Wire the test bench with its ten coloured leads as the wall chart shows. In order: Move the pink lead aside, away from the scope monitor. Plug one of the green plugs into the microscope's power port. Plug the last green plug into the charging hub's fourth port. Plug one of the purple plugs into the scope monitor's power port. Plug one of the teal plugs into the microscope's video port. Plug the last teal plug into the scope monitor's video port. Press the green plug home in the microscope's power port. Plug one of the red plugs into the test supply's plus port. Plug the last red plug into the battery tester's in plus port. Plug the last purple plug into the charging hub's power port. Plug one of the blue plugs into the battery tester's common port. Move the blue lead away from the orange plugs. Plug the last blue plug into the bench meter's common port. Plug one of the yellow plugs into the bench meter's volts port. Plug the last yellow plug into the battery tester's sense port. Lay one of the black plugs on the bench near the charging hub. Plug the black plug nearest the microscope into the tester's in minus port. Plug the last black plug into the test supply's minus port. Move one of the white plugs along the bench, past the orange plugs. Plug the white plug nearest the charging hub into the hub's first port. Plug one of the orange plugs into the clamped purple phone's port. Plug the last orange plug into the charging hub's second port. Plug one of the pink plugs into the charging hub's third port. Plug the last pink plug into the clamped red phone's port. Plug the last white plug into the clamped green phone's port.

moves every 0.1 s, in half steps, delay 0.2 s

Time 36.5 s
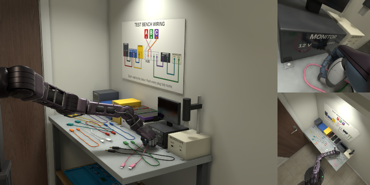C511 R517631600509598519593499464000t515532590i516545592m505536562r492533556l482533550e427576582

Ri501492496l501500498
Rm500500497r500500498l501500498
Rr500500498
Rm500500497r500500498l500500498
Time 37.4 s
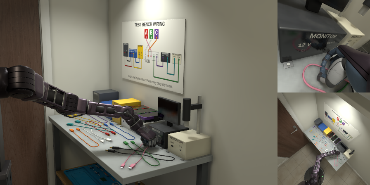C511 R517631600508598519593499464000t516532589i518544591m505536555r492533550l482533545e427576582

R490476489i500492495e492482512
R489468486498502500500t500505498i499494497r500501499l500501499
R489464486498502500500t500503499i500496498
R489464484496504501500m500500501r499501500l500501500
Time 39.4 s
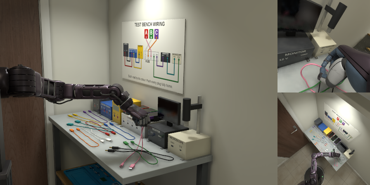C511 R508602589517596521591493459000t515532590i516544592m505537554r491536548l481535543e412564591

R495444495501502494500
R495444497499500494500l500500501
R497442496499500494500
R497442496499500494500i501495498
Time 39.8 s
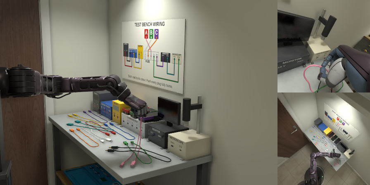C511 R507591587521596521590490458000t515532590i516544592m505537554r491536549l482535544e409558592

R497444496501500494500
R495448497501500494500
R497466496t500504498
hold
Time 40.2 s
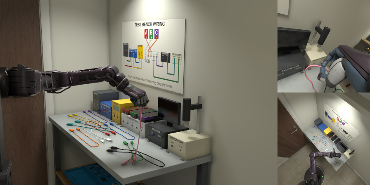C511 R507579587525595521590486459000t515532590i516544592m505537555r491536549l482535544e408553593

hold
hold
hold
R498482498
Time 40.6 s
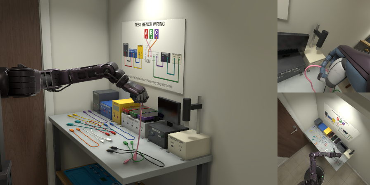C511 R507577587526594521590485458000t515532591i516544592m505537555r491536549l482535544e408551594

R496466499500502498500
R495456497
R495456497500500498500
R497456496499500496500
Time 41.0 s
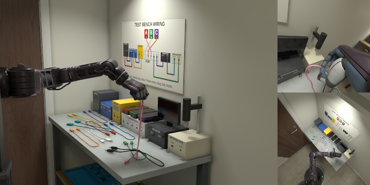C511 R506572587527594521589484458000t515532591i516544592m505537555r491536549l482535544e408550594

R498456498
R498456498
R497456496500500498500
R497456496499502496500
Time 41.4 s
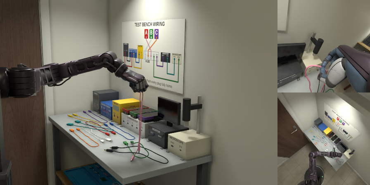C511 R506564587528594520589482458000t515532591i516544592m505537555r491536549l482535544e408546594

R496456499
R496456499500500498500
R497454496500500498500
R497456496500500498500
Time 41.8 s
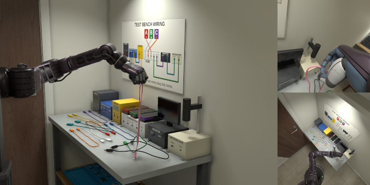C511 R506555587530593520588481457000t515532591i516544592m505537555r491536549l482535544e408541594

R497456496499500496500
R498456498
R496462499e502476498
R498474498e500480498
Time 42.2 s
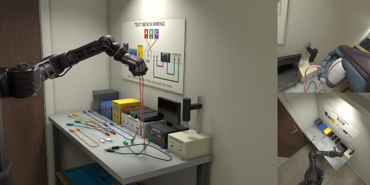C511 R506546586532593519588479457000t515532591i516544592m505537555r491536549l482535544e409537594

hold
hold
hold
hold
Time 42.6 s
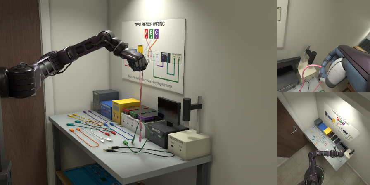C511 R506542586532593519588479457000t515532591i516544592m505537555r491536549l482535544e409533593

hold
hold
hold
hold
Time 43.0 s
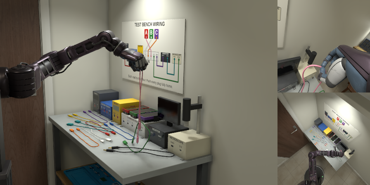C511 R506542586532593519588479457000t515532591i516544592m505537555r491536549l482535544e409533593

hold
hold
R497498496
hold
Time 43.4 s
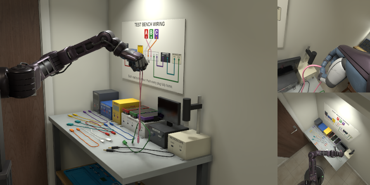C511 R506542586532593519588479457000t515532591i516544592m505537555r491536549l482535544e409533593

hold
hold
hold
hold
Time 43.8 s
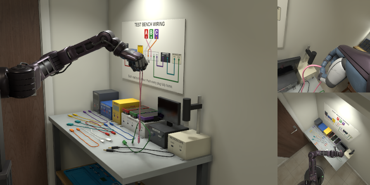C511 R506542586532593519588479457000t515532591i516544592m505537555r491536549l482535544e409533593

R498498500505514503500
R498498500510528509500
R500498498512536510500
R499498496512536510500t501505498i501495497e520488497
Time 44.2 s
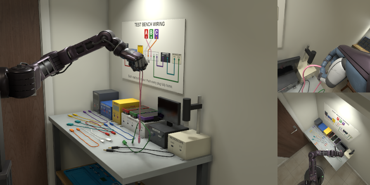C511 R505542586531593519585481451000t515532591i516544592m505537555r491536549l482535544e409533593

R497496496514536510500t501506497i501494496m500500499r500500499l500500499e511472494
R497496496513534508500t501507497i501493496e513470494
R498496498513534508500t500506497i500494496r500500498e513470492
R498496500515534508500t500504498i500496497r500500499e515470491
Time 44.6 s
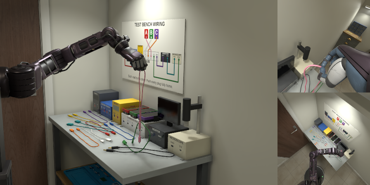C511 R505542586530593520571493430000t515532591i517544592m505537554r491536548l482535544e412531593

R498498498515534506500e515470491
R497498496515534506500r500500501l501500501e517474491
R497496496517534503500m500500501e514470489
R498498498517534503500e516474489
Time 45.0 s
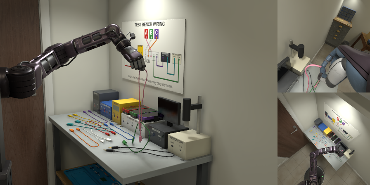C511 R506541587530593522554502416000t515532591i516544592m505537554r491536547l482535543e415525591

R496498499516534501500e514474489
R496498499516534501500e514474489
R496496499516534501500e514472487
R498496498516534499500e514470486
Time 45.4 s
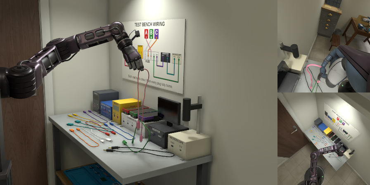C511 R505541587534591525529515405000t515532590i516544592m505537554r492536549l482535544e417519589

R498498498516536497500e511464482
R496498499516532497500e509464482
R496498499510520498500
R498498498504508499500
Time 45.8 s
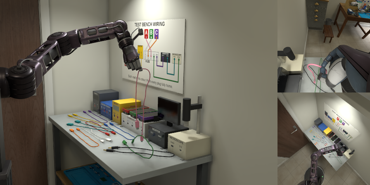C511 R505541587541587526505526404000t515532590i516544592m505537554r492536549l482535544e420513586

hold
hold
hold
hold
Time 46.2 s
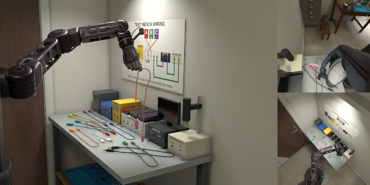C511 R505541587543586526499529404000t515532590i516544592m505537554r492536549l482535544e420510585

hold
R495498497
hold
hold
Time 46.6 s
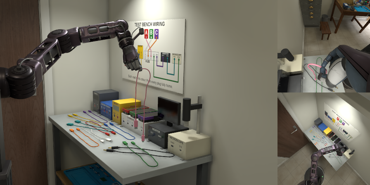C511 R505541587543586526499529404000t515532590i516544592m505537554r492536549l482535544e420510585

hold
hold
hold
hold
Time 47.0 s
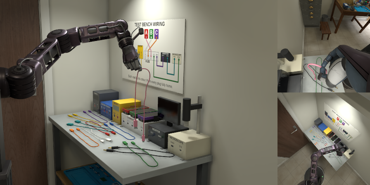C511 R505541587543586526499529404000t515532590i516544592m505537554r492536549l482535544e420510585

hold
hold
R472502489e471478497
R444504481500498500500e439472498
